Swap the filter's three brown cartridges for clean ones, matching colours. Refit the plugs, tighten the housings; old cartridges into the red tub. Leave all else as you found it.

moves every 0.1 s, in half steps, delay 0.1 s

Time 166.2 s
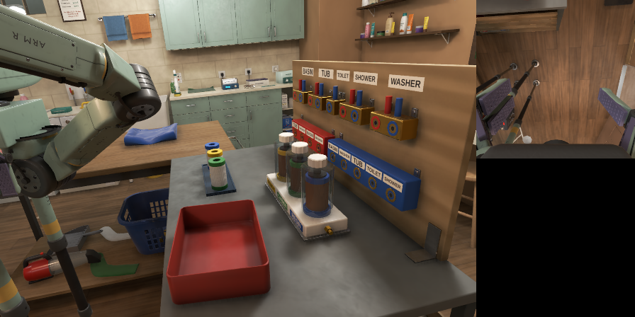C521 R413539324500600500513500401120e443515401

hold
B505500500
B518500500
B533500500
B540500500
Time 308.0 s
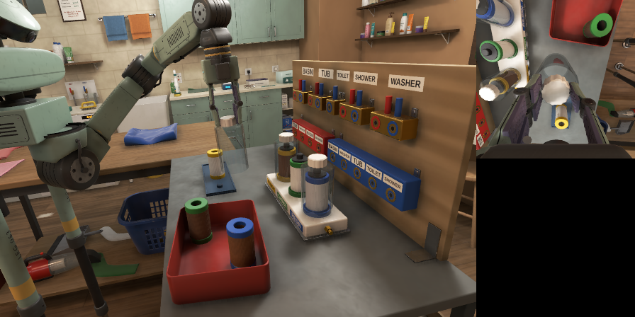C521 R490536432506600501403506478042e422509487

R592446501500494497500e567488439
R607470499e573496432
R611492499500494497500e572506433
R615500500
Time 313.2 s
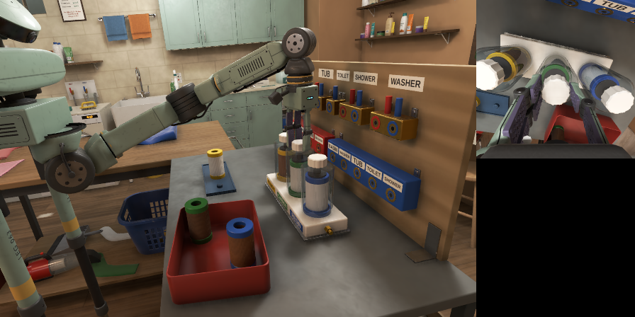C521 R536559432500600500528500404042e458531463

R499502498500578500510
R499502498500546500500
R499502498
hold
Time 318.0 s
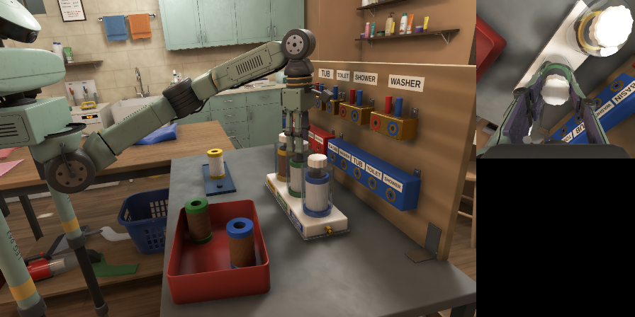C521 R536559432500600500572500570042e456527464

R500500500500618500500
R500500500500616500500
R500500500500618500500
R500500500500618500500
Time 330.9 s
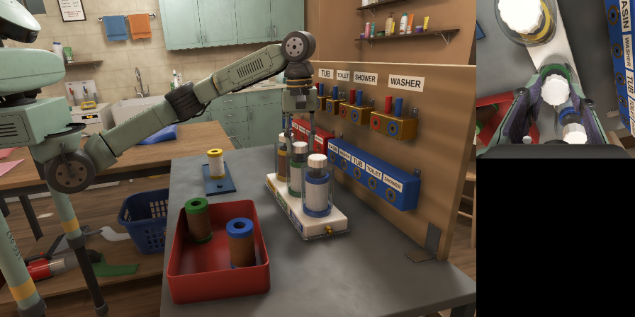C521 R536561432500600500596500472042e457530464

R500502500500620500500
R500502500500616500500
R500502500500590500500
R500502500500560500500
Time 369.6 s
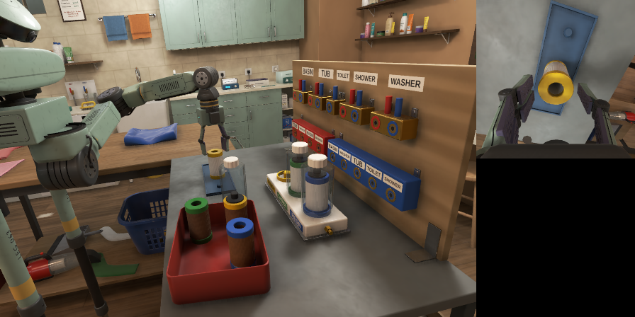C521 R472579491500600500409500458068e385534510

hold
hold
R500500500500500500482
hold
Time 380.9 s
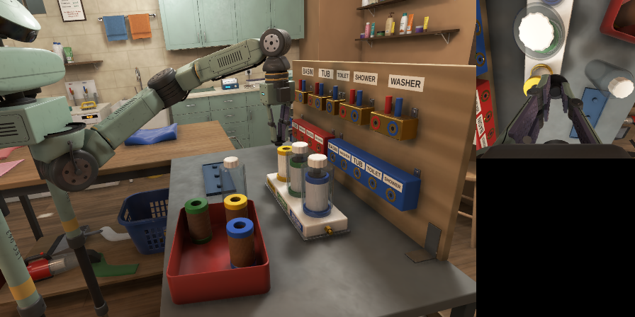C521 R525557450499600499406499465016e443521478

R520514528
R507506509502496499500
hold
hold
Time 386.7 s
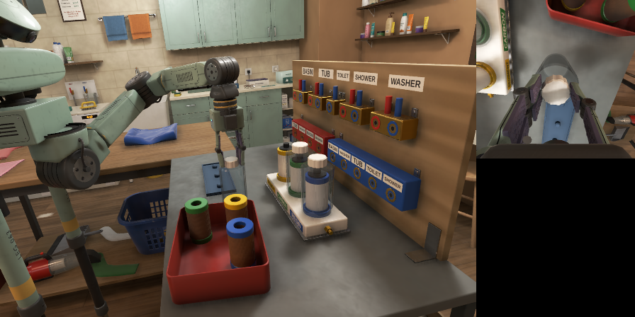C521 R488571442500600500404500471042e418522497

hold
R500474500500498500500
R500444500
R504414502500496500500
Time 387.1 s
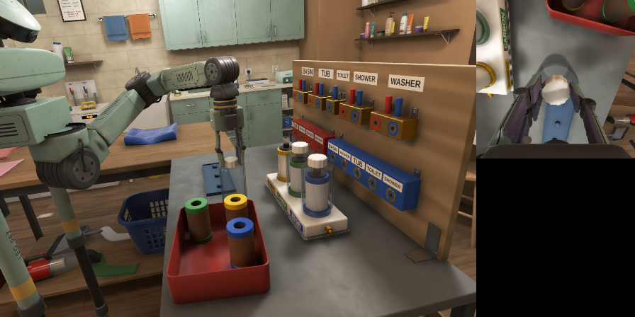C521 R488570442500600500404500471042e417522497

R508400504500496500500e504464476
R512396506500494497500e504462473
R516396508502494493500e502462473
R524402511503494490500
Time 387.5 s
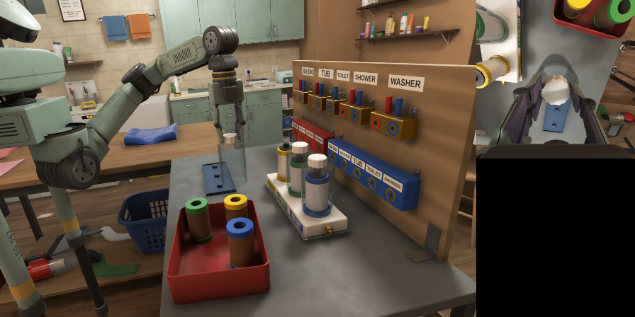C521 R490550443501600500405500468042e418514492

R535410515503494488500
R555424521503494490500e534484468
R571440525501494494500e558500464
R587466533e569506458
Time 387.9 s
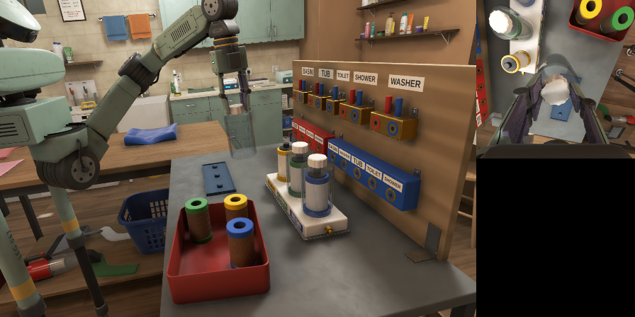C521 R497531446508600501407508464042e421508486

R595486537502494499500e568506451
R598498537502494499500
R597502535502494499500
R579512529
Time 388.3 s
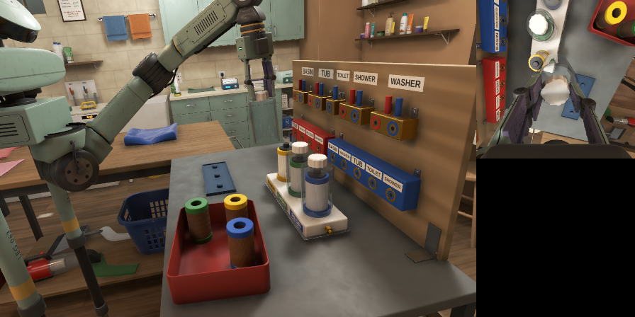C521 R515526452507600501409507460042e435509475

R555520521503496498500
R527514512
R509506505
hold
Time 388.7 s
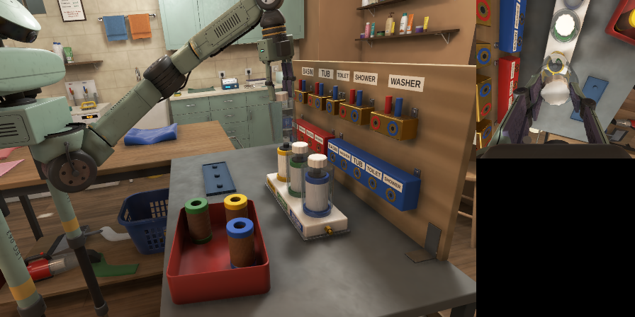C521 R528529457508600502410508458042e444511467

hold
R503520500498500501500
R506540501
R510556503499500506500
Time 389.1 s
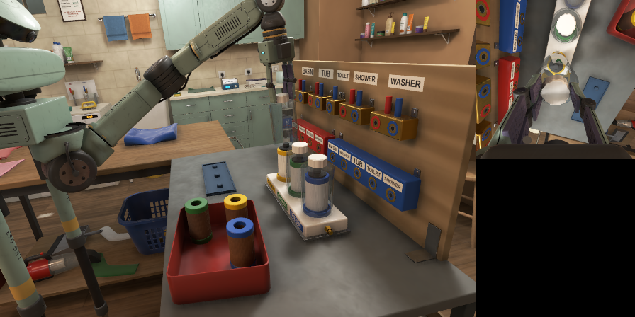C521 R528532457508600502410508458042e444512468

R510560503499500508500
R511574501497500510500
R512586503497500510500
R508580504498500507500
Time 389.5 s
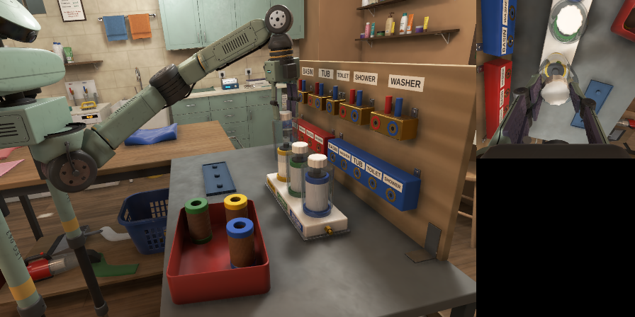C521 R530546457502600501409502458042e446518471

R503562500
R500538500
R500524500500504500500
R500510500500524500500
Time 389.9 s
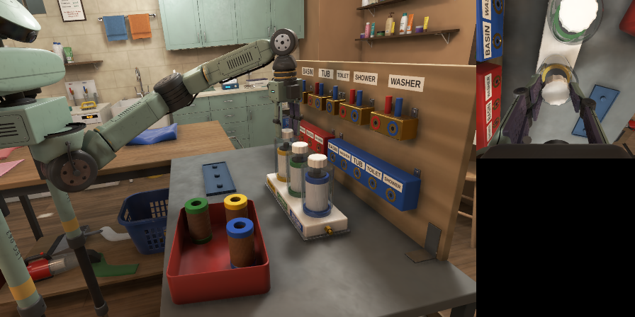C521 R531558457500600500409500458042e447524475

R500504500500546500500
R500502500500554500500
R500502500500548500500
R500502500498530501500
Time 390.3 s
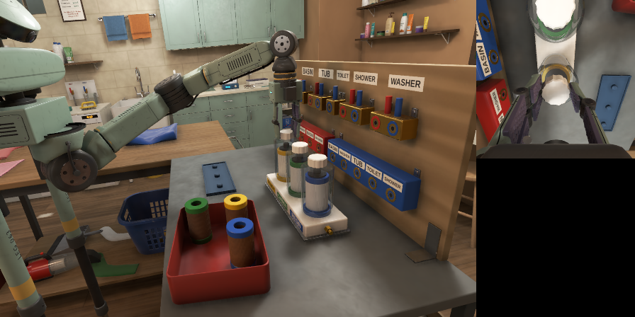C521 R531558457500600501401500486042e447525476

hold
hold
hold
R501502502500538500500
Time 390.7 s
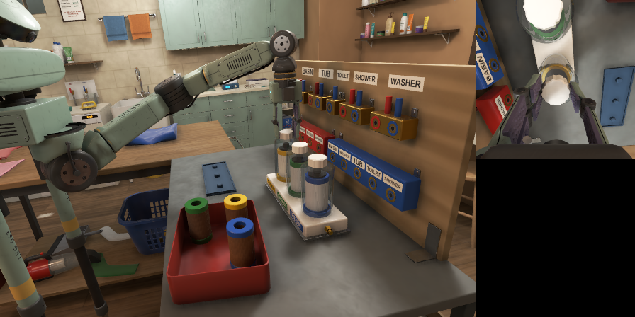C521 R531558458500600500400500495042e447525476

R501502502500576500500
R501502502500602500500
R503502500500614500500
R503502500500616500500
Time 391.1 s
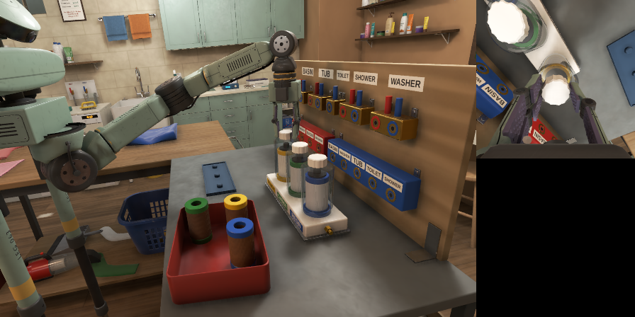C521 R531558458500600500412500547042e447527476

R503502500500620500500
R503502500500618500500
R503502500500622500500
R503502500500622500500
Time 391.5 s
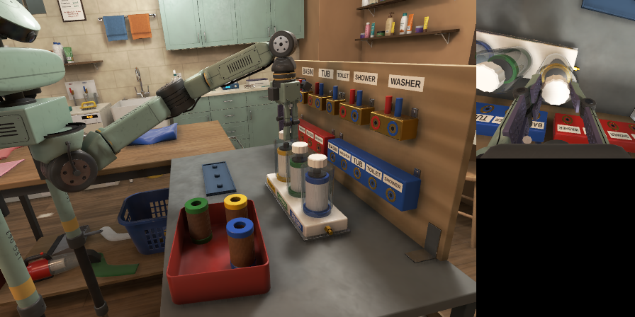C521 R531558458500600500475500597042e448528477

R504502499500622500500
R503502498500620500500
R503502498500622500500
R503502498500620500500
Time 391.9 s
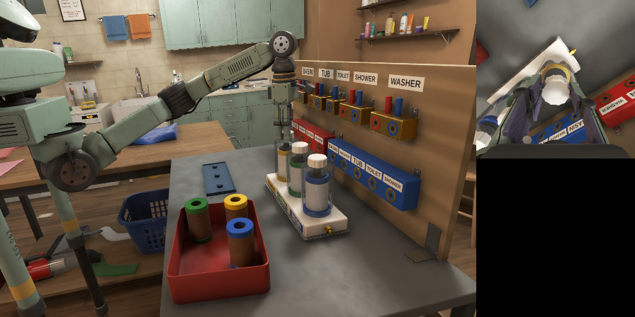C521 R531558458500600500557500582042e449530477

R503502498500618500500e499498498
R503502498500622500500
R502502496500620500500
R502502496500618500500
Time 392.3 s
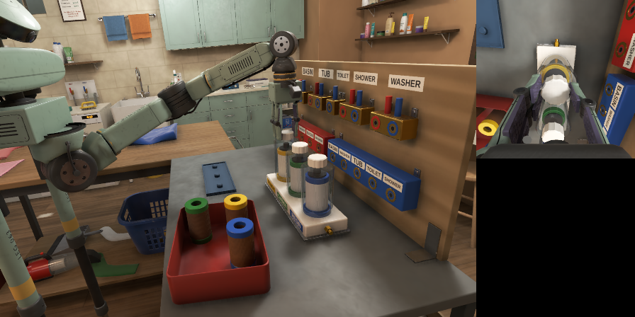C521 R531558458500600500599500512042e449530477

R502502496500620500500
R502502496500622500500
R500502497500622500500
R500502497500618500500e496492501
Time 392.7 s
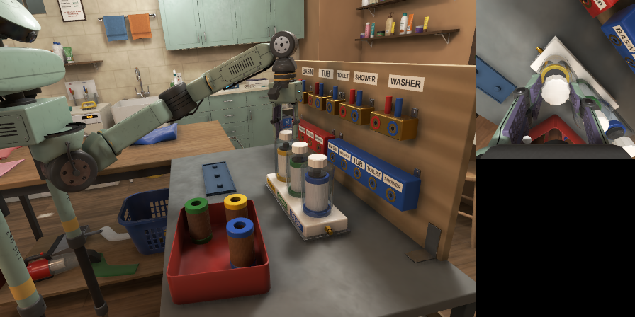C521 R531559458500600500576500435042e449531477

R500502497500616500500
R500502497500600500500
R500504497500580500510
R500504497500548500500
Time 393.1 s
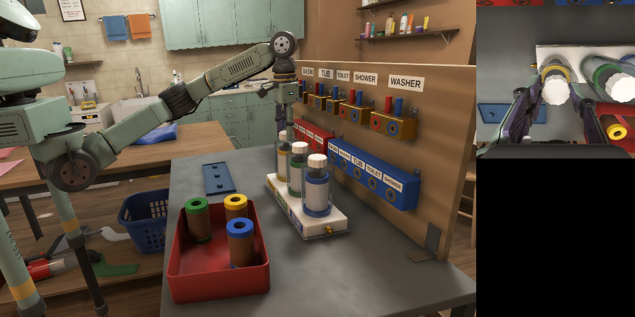C521 R531559458500600500511500401042e449530477

hold
R500500500
R498498501500494500500
R498500501500460500500
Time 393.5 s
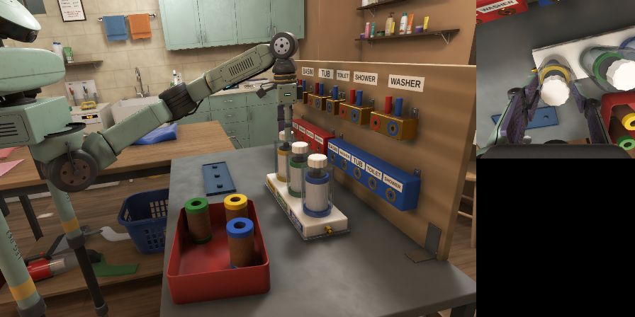C521 R531559457500600500496500400052e449531477

R498500501500422500500
R500500503500394500500
R498500501500380500500
R498500501500374500500
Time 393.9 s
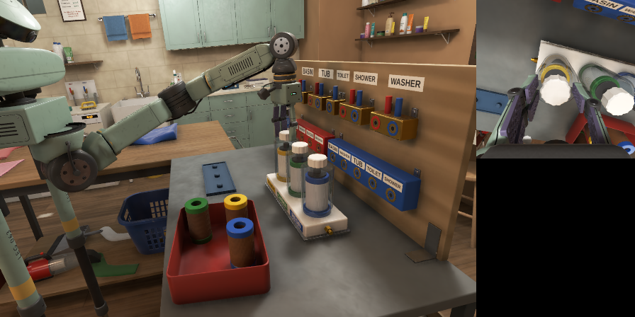C521 R531559458500600500551500414052e449530477

R500500500500374500500
R500498500499376498500
R500500500499374498500
R500500500500376500500
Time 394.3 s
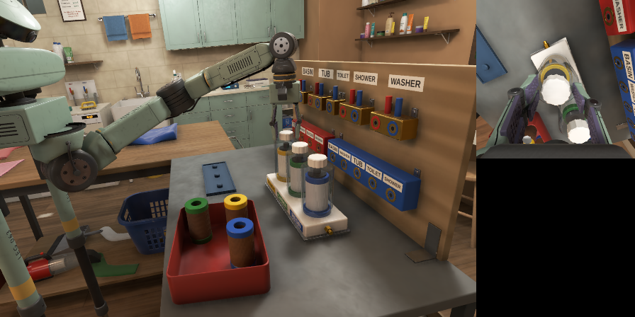C521 R531559458500600500599500486052e448528477

R500500500500376500500e493480495
R500498500500376500500
R500500500500372500500
R500500500500376500500
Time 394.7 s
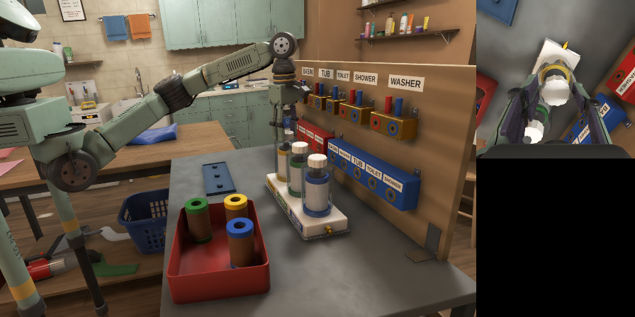C521 R531559458500600500574500568052e446525476

R500500500500374500500
R500500500500374500500
R500500500500376500500
R500500500500376500500
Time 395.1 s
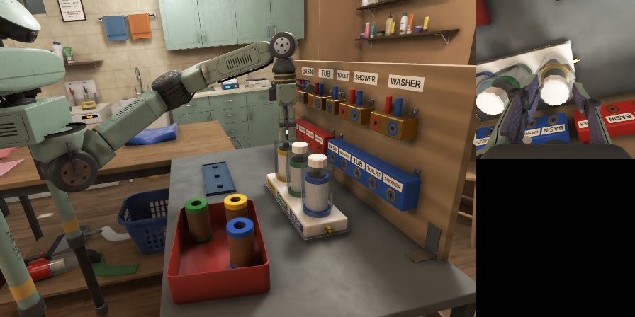C521 R531559458500600500493500600052e446522476

R500500500500376500500
R500498500500374500500
R500500500500376500500
R500500500502386499500
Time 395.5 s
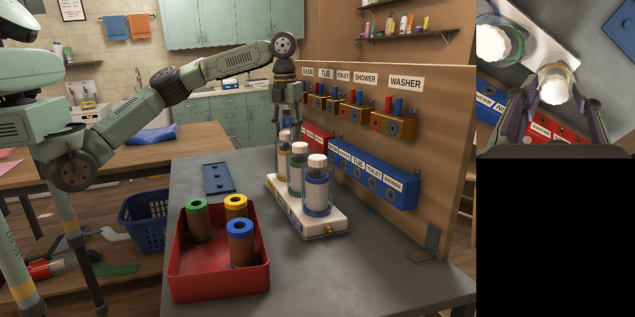C521 R531559458499600500418500558052e445520474

R500500500500402500481e500502503
R500500500500438500500
hold
hold
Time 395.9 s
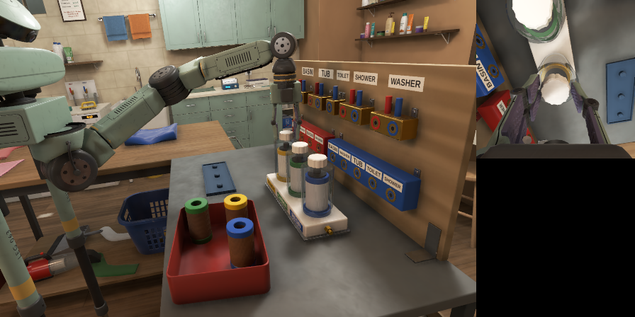C521 R531559458500600500400500504045e445519474

hold
hold
hold
hold
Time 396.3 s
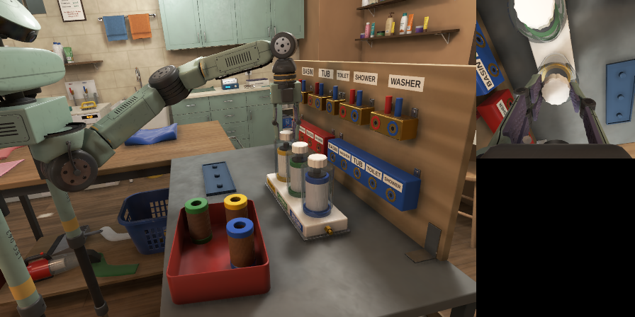C521 R531559458500600500400500504042e445519474

R499500498500506500500
R499500498500536500500
R499500498500572500500
R499500498500598500500
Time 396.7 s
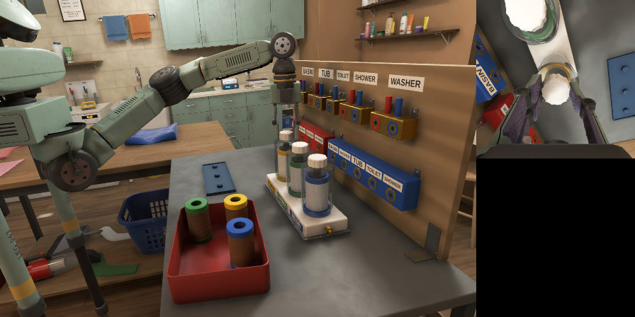C521 R531559458500600500402500519042e445519474

R499500498500612500500
R499500498500616500500
R497500500500620500500
R497500500500618500500
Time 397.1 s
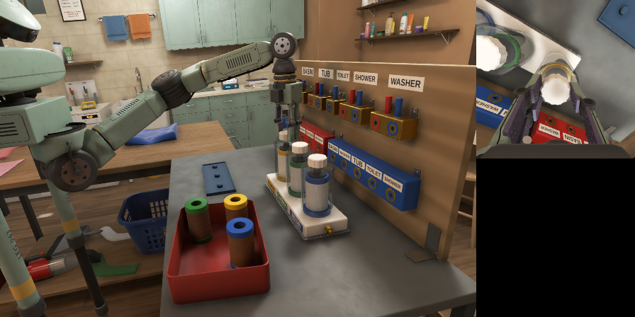C521 R531559458500600500443500582042e445522475

R497500500500620500500
R497500500500616500500
R497500500500618500500
R498500501500618500500
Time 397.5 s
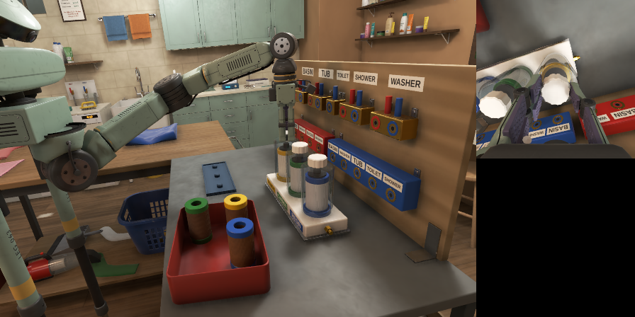C521 R531559458500600500523500597042e446524476

R498500501500618500500
R498500501500620500500
R498500501500618500500
R498500501500618500500
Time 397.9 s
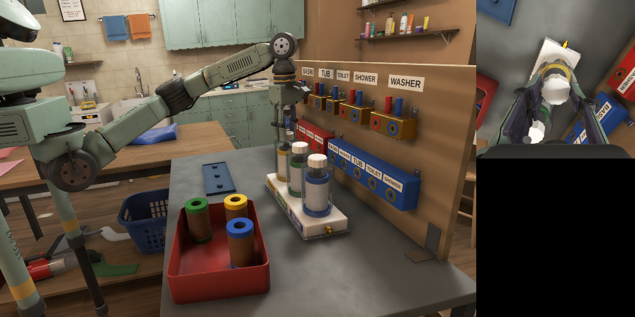C521 R531559458500600500588500548042e447527477

R498500501500616500500
R500500503500618500500
R500500503500614500500
R500500503500614500500
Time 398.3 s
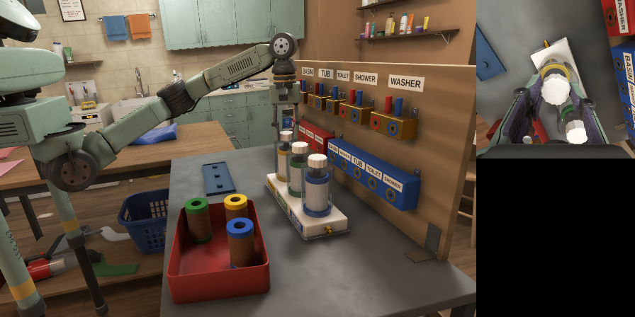C521 R531560458500600500595500469042e448529477

R500500503500618500500
R501500502500618500500
R501500502500612500500
R501500502500596500500
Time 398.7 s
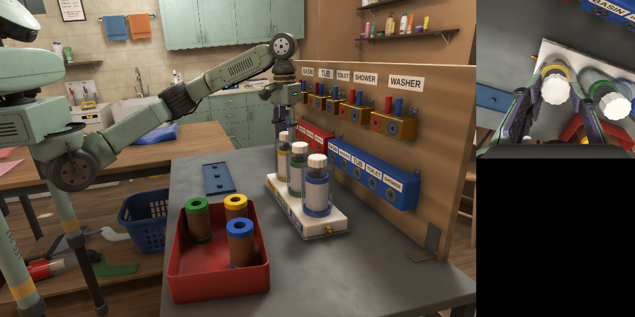C521 R531560458500600500541500409042e448531477

R501500502500576500510
R501500502500544500500
R501500502500518500500
hold
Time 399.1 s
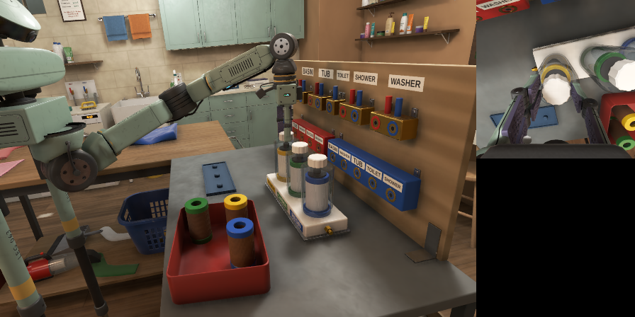C521 R531560458500600500497500400050e449531477

hold
hold
R500500500500460500500
R500500500500418500500
R500500500500392500500
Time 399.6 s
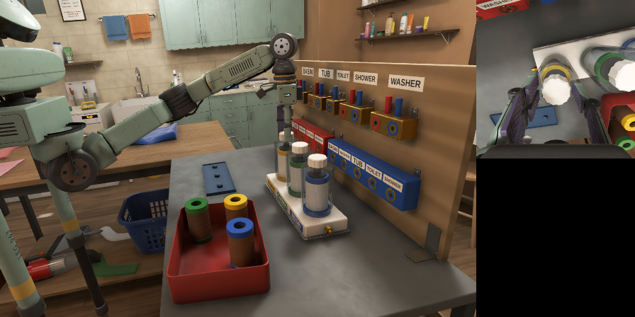C521 R531560458500600500506500400052e449531477

R500500500500380500500
R500500500500376500500
R500500500500374500500
R500500500500374500500
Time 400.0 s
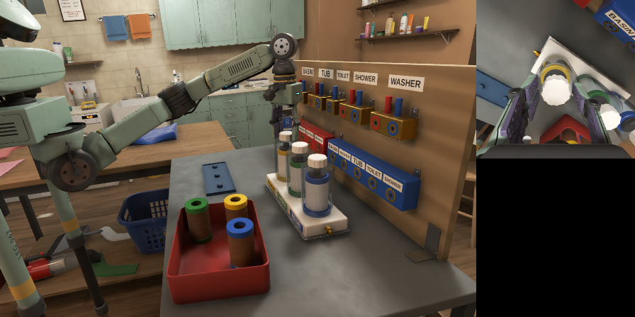C521 R531560458500600500577500436052e448530477

R500500500500374500500
R500500500500374500500
R500500500500376500500
R499498498500374500500
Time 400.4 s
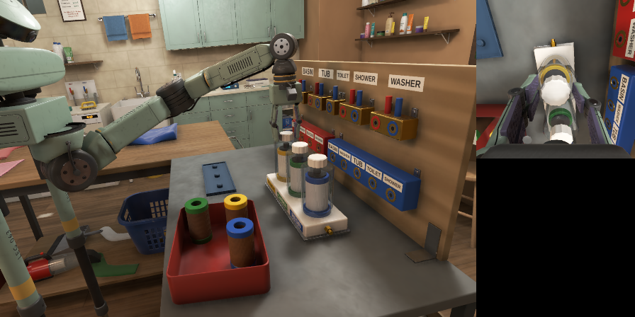C521 R531560458500600500598500519052e447528477

R500498500500374500500
R500500500500376500500
R500500500500376500500
R500500500500374500500
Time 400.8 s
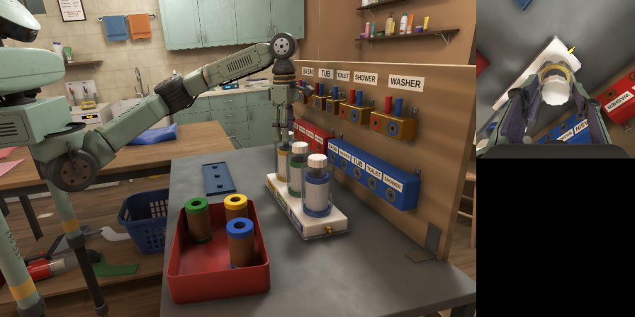C521 R531560458500600500547500588052e447525477

R500500500500376500500
R500500500500376500500
R500500500500374500500
R500500500500374500500
